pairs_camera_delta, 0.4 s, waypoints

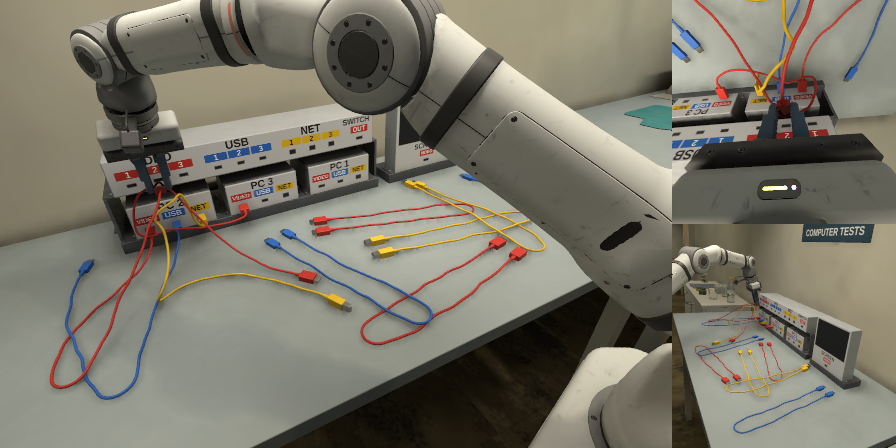R -310 -71 637, -9 68 73, -90 26 -35, 18. Camera 412, -5 -85 -53

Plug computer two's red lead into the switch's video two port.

position x=-9 y=-9 z=+17 rotation rx=+1.4 ry=-0.4 rz=+0.6 grip=-8
